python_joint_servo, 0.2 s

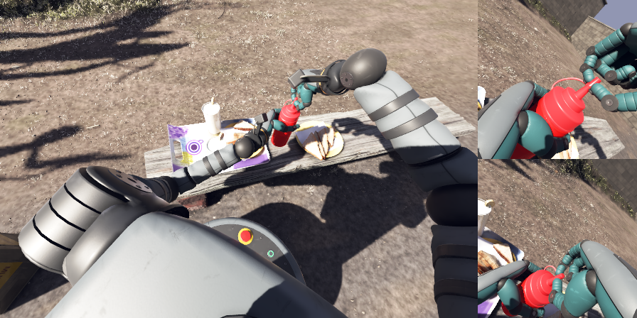R joints 79 10 -67 79 -123 66 -154, 538 103 453, 10 12 -99, 75 64 15, 0, tips 17 37 105, 19 55 108, 6 43 67, -10 40 59, -21 39 54. L joints 12 26 -28 106 -17 -29 128, 552 86 377, 64 -75 -18, -76 -65 -1, 29, tips 15 -19 123, 21 -65 124, 3 -61 125, -13 -69 121, -27 -88 110. Torso joints 160. Camera 111 37 785, 43 27 -86, 53 -85 0
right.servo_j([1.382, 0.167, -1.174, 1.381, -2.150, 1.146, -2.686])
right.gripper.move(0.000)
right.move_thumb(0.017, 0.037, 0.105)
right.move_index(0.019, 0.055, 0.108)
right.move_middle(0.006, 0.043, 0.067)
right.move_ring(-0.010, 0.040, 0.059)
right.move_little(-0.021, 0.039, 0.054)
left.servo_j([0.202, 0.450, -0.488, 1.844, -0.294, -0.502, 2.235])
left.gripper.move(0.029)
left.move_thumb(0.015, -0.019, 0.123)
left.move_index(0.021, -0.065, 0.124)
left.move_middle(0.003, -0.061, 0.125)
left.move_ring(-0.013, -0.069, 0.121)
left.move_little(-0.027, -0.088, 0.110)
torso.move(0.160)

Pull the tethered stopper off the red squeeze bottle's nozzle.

right.servo_j([1.392, 0.167, -1.169, 1.382, -2.144, 1.153, -2.685])
right.move_thumb(0.020, 0.055, 0.094)
right.move_index(0.023, 0.038, 0.095)
right.move_middle(0.006, 0.043, 0.065)
right.move_ring(-0.010, 0.041, 0.057)
right.move_little(-0.021, 0.040, 0.052)
left.servo_j([0.203, 0.451, -0.491, 1.846, -0.293, -0.509, 2.232])
left.gripper.move(0.014)
left.move_thumb(0.018, -0.054, 0.113)
left.move_index(0.020, -0.043, 0.117)
left.move_middle(0.005, -0.050, 0.119)
left.move_ring(-0.012, -0.063, 0.120)
